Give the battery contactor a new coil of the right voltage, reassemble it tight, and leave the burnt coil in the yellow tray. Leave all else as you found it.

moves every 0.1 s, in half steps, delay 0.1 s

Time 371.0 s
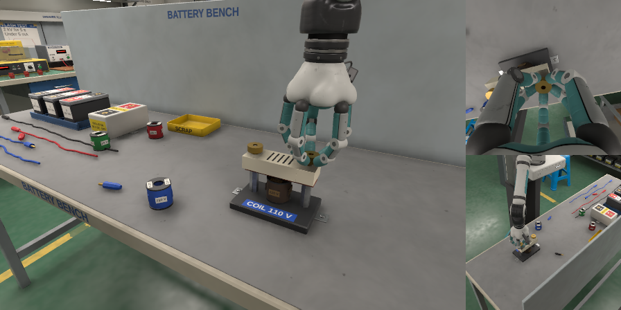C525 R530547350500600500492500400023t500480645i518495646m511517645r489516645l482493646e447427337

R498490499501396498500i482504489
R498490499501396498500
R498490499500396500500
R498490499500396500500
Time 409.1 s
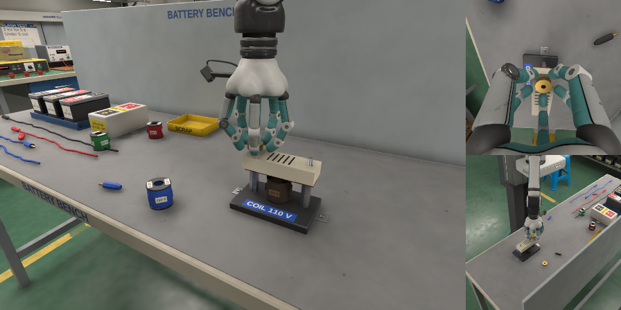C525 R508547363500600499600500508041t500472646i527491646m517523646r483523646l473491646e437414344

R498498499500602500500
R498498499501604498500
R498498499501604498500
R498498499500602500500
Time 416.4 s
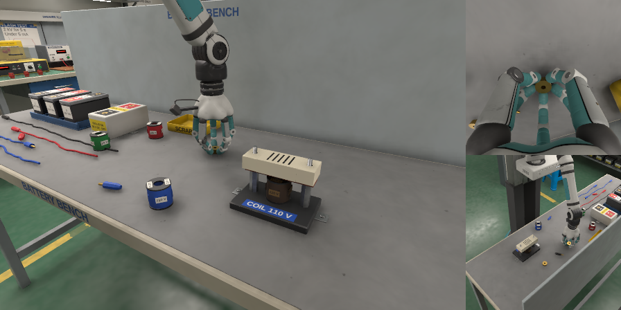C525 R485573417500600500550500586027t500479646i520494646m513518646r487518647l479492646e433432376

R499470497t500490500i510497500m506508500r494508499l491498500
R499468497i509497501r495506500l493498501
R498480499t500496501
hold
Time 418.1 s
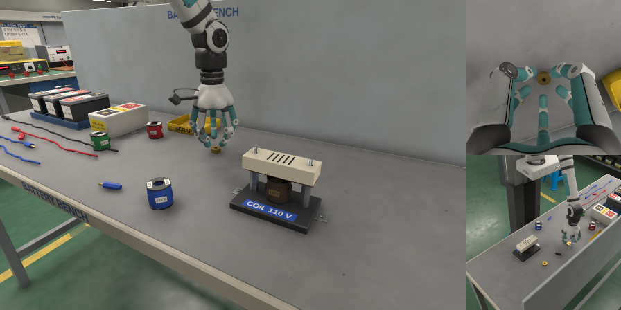C525 R485566417500600500550500586049t500468647i531490647m519526646r481526646l469490647e432427374

Rt500455501i567478488m527536501r474536501l435479490
Rt500461496i553483485m525534496r475534496l445482484
Rt500475495i537488480l470490485
Rt500489496i518494488l485495490
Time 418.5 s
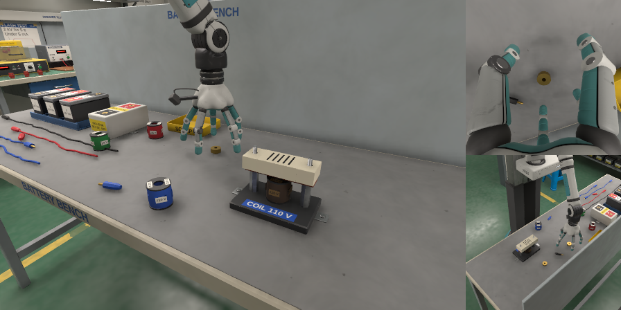C525 R485566417500600500550500586139t500421651i593470643m545562651r455562650l407470643e432427374

Rt500496498i510497492l491497493
Ri506498495m501501499l493498495
R499486497t500504499m498498499r502498499l494498495
R499466497t500508500m496495499r504495499
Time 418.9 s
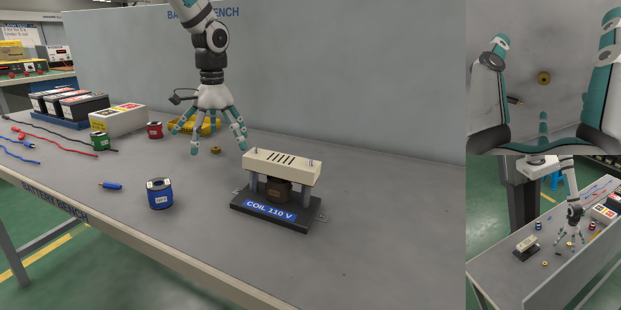C525 R485566417500600500550500586158t500410647i611464630m553572647r447572647l390464632e432427374

R506446488t500510500m495493499r506493499
R517434468t500510500m494492500r506492500
R530432446t500508500m494492500r506492500
R538440430t500507500m494491500r506491500
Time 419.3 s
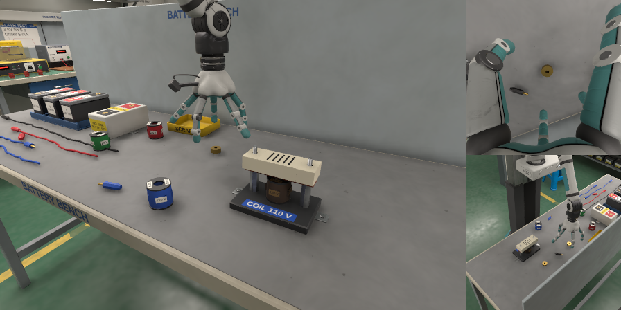C525 R487556414501600500550500586143t500421647i613463629m547565647r453564647l389464631e429421370

R546448420t500505500m494491500r506491500
R548458415t500505500m493491500r507491500
R548464412t500506500m493491500r507491500
R548470412t500507500m493491500r507491500
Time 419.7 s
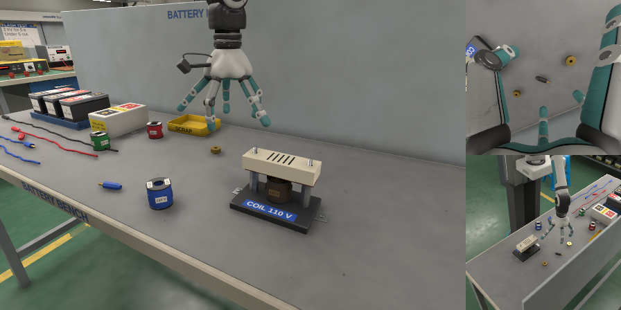C525 R497544397500600500550500586120t500429647i613463629m539554647r461554647l389464631e430414359

R550476411t500508500m493490500r507491500
R551480409t500508500m497496500r503496500
R549484408t500508500m497496500r503496500
R551492409t500508500r502497500
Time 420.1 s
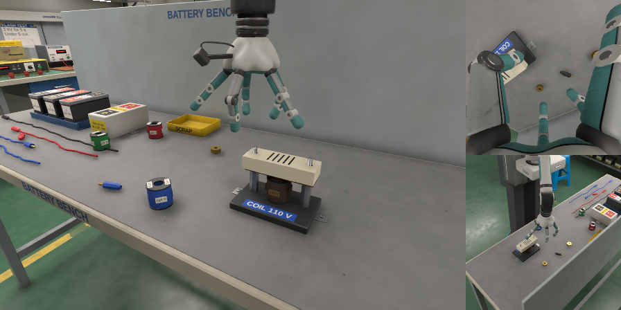C525 R508539377500600500550500586097t500439647i613463629m532544647r468544647l389464631e433412349

R544504419t500504500
R537514433t500505500
R525522456t500503500i499500501m498498500r501498500l498499498
R509532478t500508499i496501504m496494499r504494499l500500499
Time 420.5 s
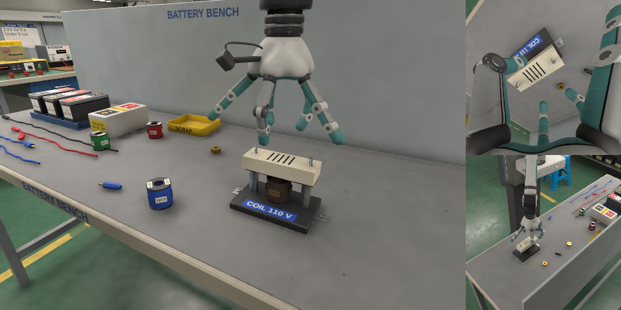C525 R518540360500600500550500586089t500446647i613463629m530542647r470542647l389464631e439416341

R501528494t500501500i499500500m500499500r500499500l498499498
R496514500m501501500r499501500l497499497
R497502501t500498500i502500498
Ri502500498r499502500
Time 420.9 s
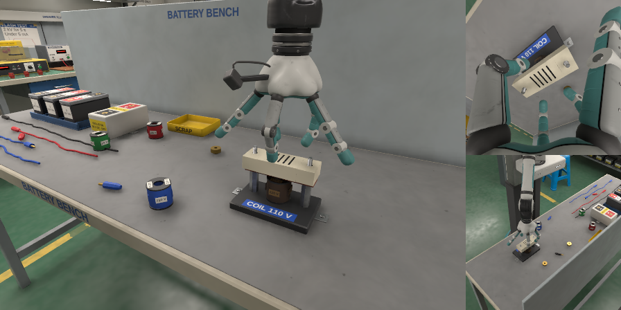C525 R520545357500600500550500586083t500450647i610464632m529540647r471539646l389464631e442419341

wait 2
Ri502499498
hold
R496498500
Ri504499496
R496498500
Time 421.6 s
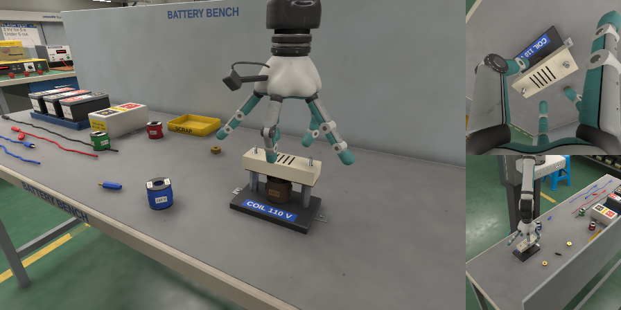C525 R520546357500600500550500586085t500449646i608465634m530541647r470541646l388464630e442419341

Ri505498495
hold
Rt500501500m499499500r501499500l499500499
R498510499t500505500m497496500r503496500
R498524499t500508500m495493500r505493500
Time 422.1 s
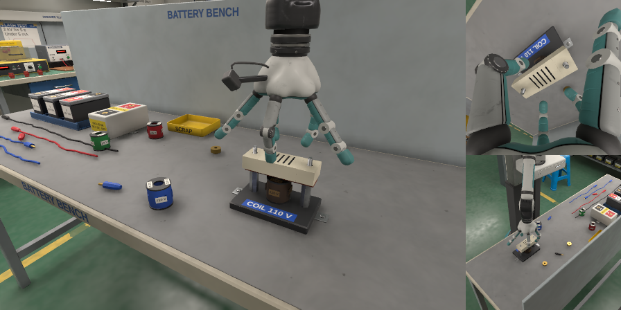C525 R520546357500600500550500586084t500450646i609464632m529540647r471541646l389464631e441419341

R498530499t500511500m494491500r506491500
R498526499t500511500i503499497m493491500r507490500
R498520499t500511500m493490500r507490500
R496514500t500511500m493490500r507490500
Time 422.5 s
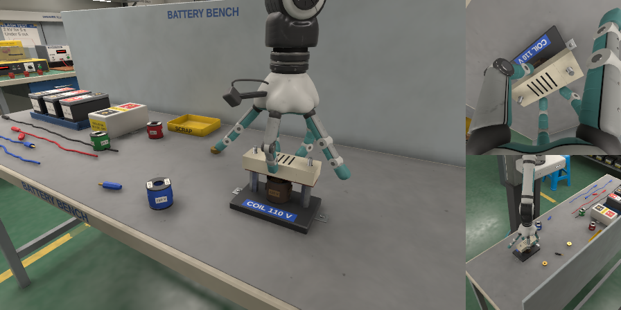C525 R520552357500600500550500586060t500462647i610464632m522531647r478531647l390464632e444422341

R496506500t500511500m494491500r506491500
Rt500503498m499498498r501498498
Rt500509495i500501500m496494496r504493496l501500501
Rt500515492i497501503m493489493r507489493l504501503
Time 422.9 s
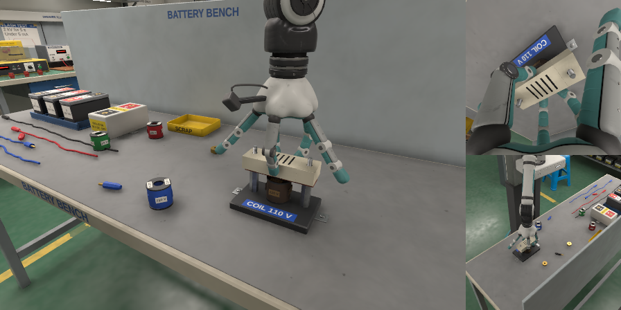C525 R519554357500600500550500586050t500467647i610464632m519527647r481527647l390464632e444423341

R498500499i495502504l506502505
Rt500516493i495502504m493488495r507488495l507502505
Ri495501504l506502505
Ri494502504m494488495l506502504
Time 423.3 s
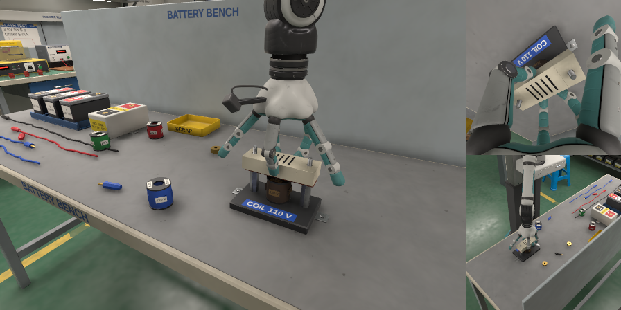C525 R519554357500600500550500586048t500468646i604467637m518526646r482526646l396466637e445424341

R498496499i496501503l506502504
R498484499
R498466499l504501503
R498442499r506487495l504501502
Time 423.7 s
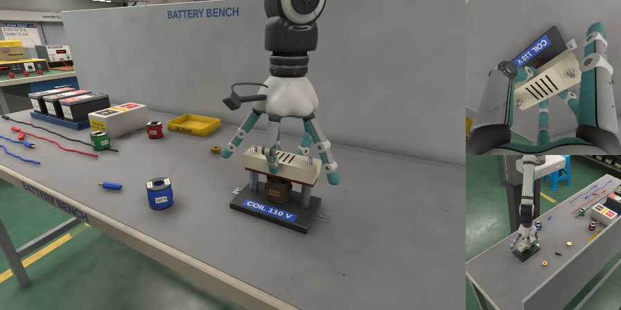C525 R520552357500600500550500586048t500468646i598468641m518526646r482526646l402468641e444423341

R495428502l502501501
R487424507m495488495l499500499
R474432516l501501501
R452450532
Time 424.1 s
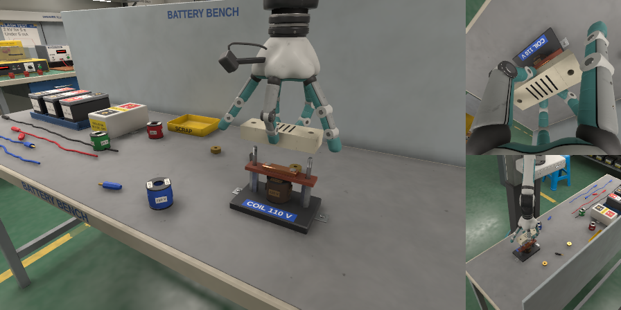C525 R518537358501600500550500586048t500468646i599468641m518526646r482526646l404469642e438415341

R431470546
R420492555l500500499
R416510558
R417526556l500500499
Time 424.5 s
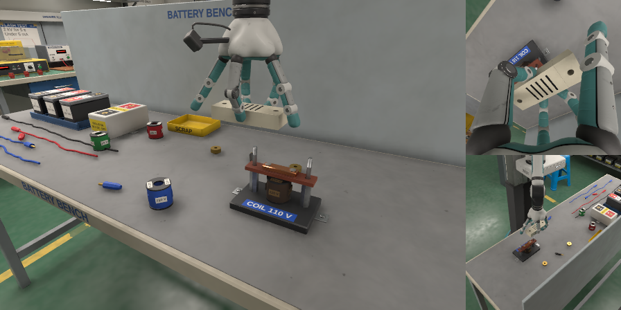C525 R503533369501600500550500586048t500468646i599468641m518526646r482526646l407470644e429406344

R419536553m495487495l504501502
R425546549
R429554547
R435564543
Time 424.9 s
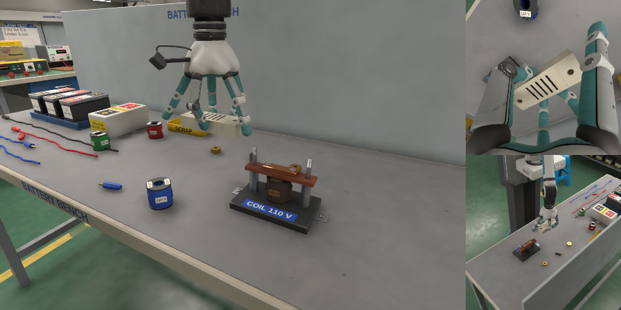C525 R486542381501600499550500586048t500467646i599468641m518526646r482526646l409471645e424404350

R441572540r505487494l501500500
R452580532
R464584522
R478576511
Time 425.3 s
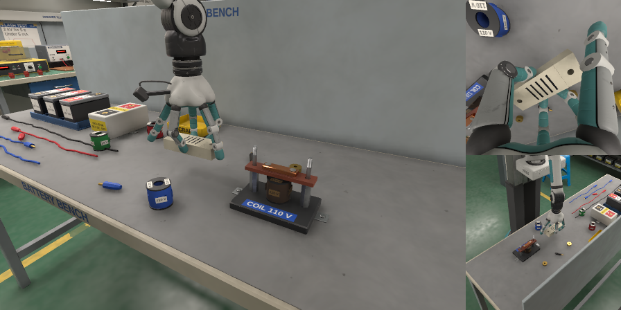C525 R474559389500600499550500586048t500467646i599468641m519526646r482526646l411471645e426410359

R489560503m496488495r504487495
R496538498
R499520497
R500508500
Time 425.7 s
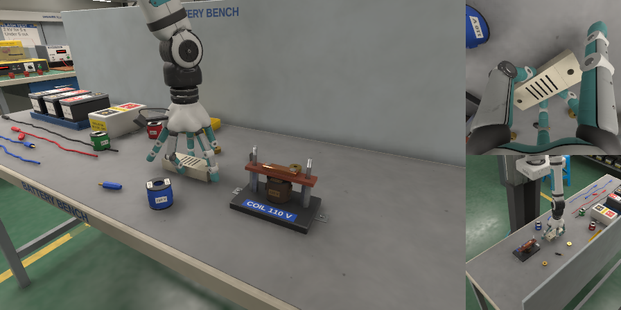C525 R472572390500600500550500586048t500467646i599468641m519526646r482526646l411471645e431418364

hold
hold
R499498497
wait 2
R499498497
hold
Rm497487496r503486495
R501500498
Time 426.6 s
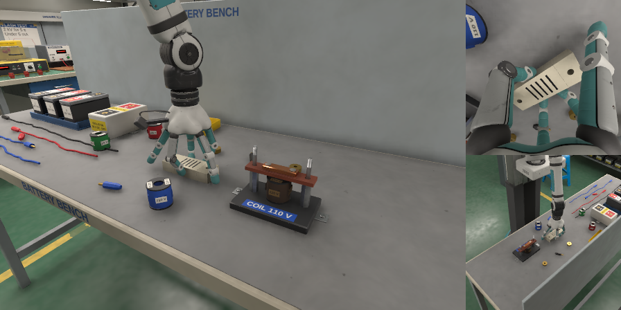C525 R472572390500600500550500586048t500467646i599468641m519526646r482526646l411471645e432419365

hold
R499498497
Rt500509497m498493498r502493498
R499500497500502500500t500501500m500499500r501500500
Rt500499500m501500500r500501500
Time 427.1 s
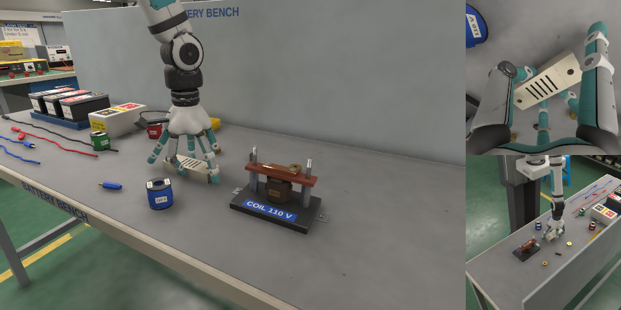C525 R472572390500600500550500586049t500467646i599468641m519526646r481526646l411471645e432419364

R498498499m501501500r499500500
R498496499500498500500t500500499r499500500
R498494499t500499500m501501500r499501500
R498482499t500496500i501500499m503504500r496504500l498499499
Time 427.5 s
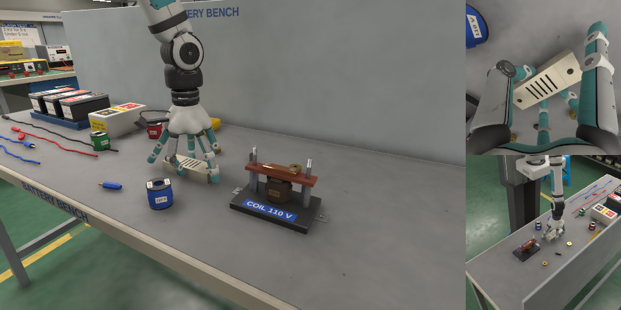C525 R472572390500600499550500586052t500465646i599468641m520527646r481527646l411471645e432419364

R498462499t500495500i506498495m504505500r496505500l488496494
R505438496i509497493m503504500l484495491
R512420490t500499500i509497493l485495490
R523412481i512496490l490497492
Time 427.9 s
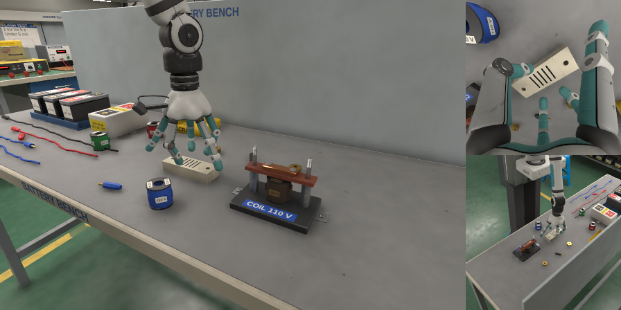C525 R473562389500600500550500586063t500460646i602467638m523532646r477532646l398467639e428414362

R542416467l492497493
R559426456l494498495
R571440449l496499496
R579452444i502499498
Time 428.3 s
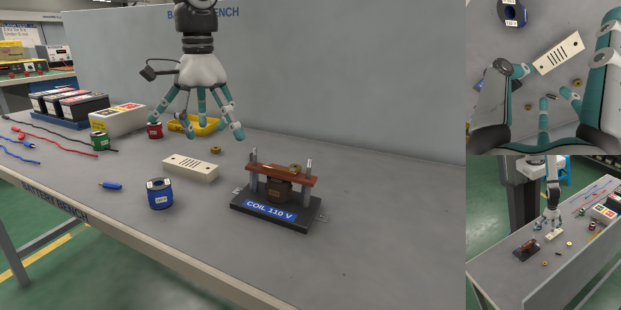C525 R483545382500600500550500586063t500460646i611464631m523532647r477532646l388464630e424405353

R580464440l499500499
R583476439
R586486438
R583494439
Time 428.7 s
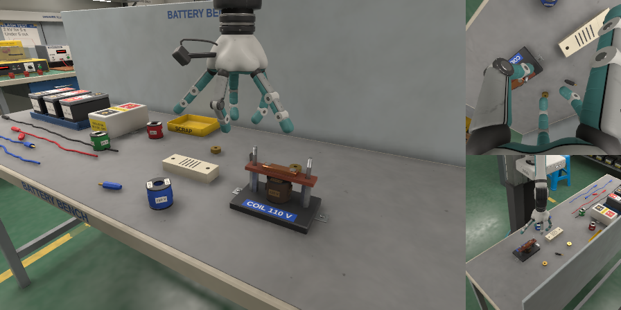C525 R502538369500600500550500586063t500460646i613463629m523532647r477532646l387463629e429407346

R578506441
R562520453
R540534471
R519540485
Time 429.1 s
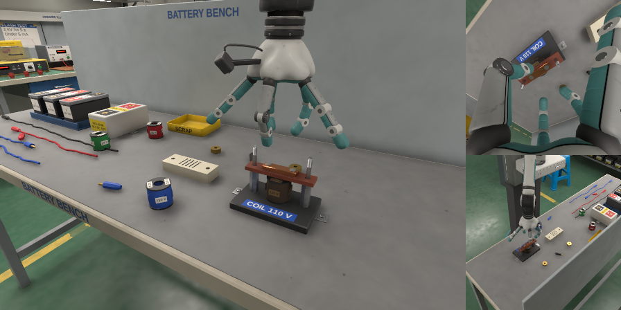C525 R518541358499600500550500586063t500460646i613463629m523532647r477532646l387463629e438415341

R505542494
R498532499
R496514500
hold
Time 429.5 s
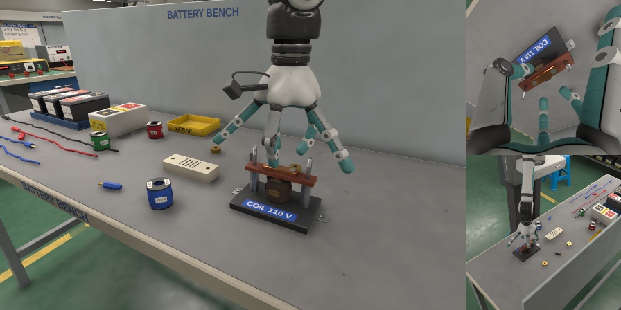C525 R520549357500600500550501586063t500460646i613463629m523532647r477532646l387463629e443421341

R496498500
hold
hold
R498498499
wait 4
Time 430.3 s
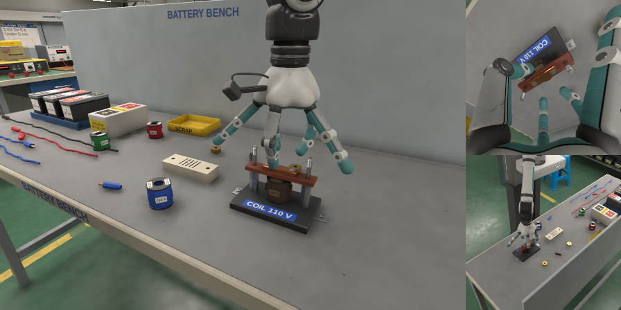C525 R519549357500600500550500586063t500460646i613463629m523532647r477532646l387463629e443421341

R497496501
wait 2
R496498500
hold
R498500499t500501500m499499500r501499500
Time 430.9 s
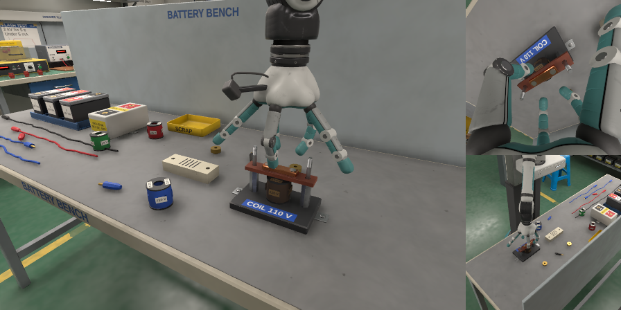C525 R519549357500600500550500586063t500460646i613463629m523532647r477532646l387463629e443421341

R498510499t500505500m497496500r503496500
R498524499t500508500m495493500r505493500
R498530499t500510500m494491500r506491500
R498528499t500511500m493491500r506491500
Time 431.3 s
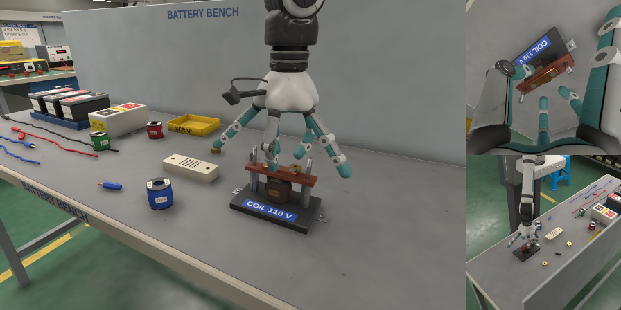C525 R519552357500600500550500586055t500465646i613463629m521529647r479529646l387463629e444423341

R498520499t500511500m493490500r507491500
R497514501t500511500m493490500r507490500
R497506501t500504500m498497500r502497500
Rt500504497i499501501m498497497r502497497l502500502
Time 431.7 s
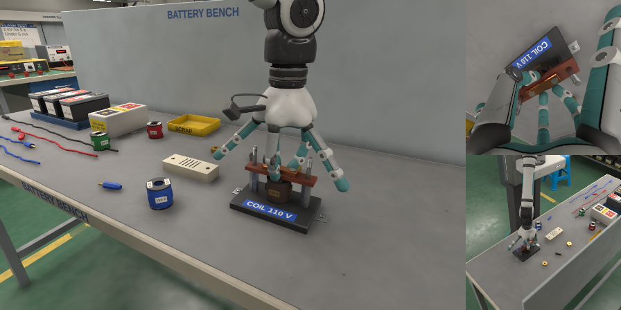C525 R519557357500600500550501586030t500478647i613463629m513519647r487519647l387463629e446426342

Rt500510493i496501503m496493494r504493494l506502505
Rt500515491i493502506m493489492r507489493
Rt500514492i494502505m494489494r506490494l506502505
Ri494502505r505490495l506502505
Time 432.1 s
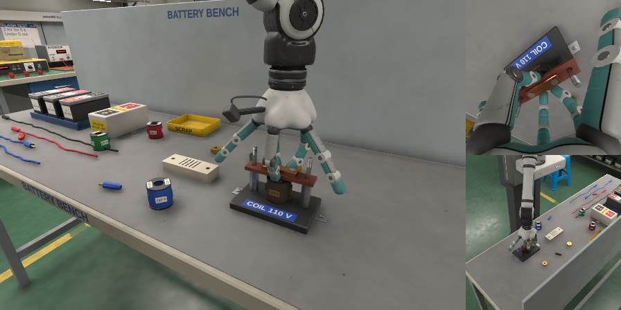C525 R519558357500600500550500586027t500479645i609464633m512518645r488518645l392465633e446426342

Rt500514493i494502505l506502505
Ri494502504m495489495l506502504
R498494499i494502504l506502504
R498484499r504490495l506502504
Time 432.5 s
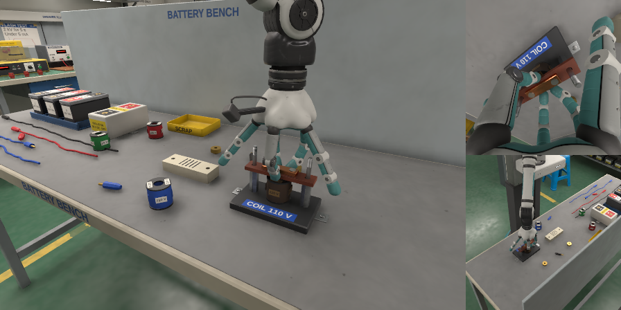C525 R519558357500600500550500586026t500479645i602467638m512518645r488518645l399467639e446426342

R498468499i494502503m496489494l507502504
R498448499
R496432498t500514492i495502503
R496426498i495502503l503501502
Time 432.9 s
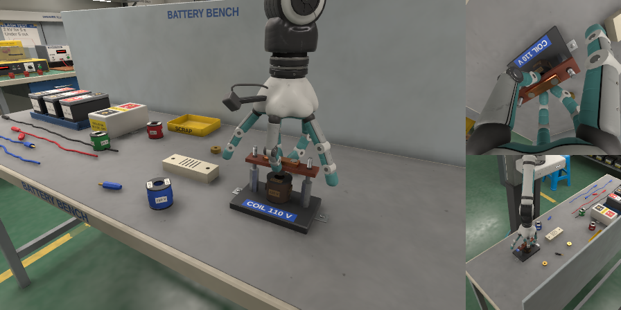C525 R519552357500600500550500586026t500479646i595469642m512517645r488518645l406469643e444422341

R499430497
R508448484
R519470467
R534492448r503489495l500500499
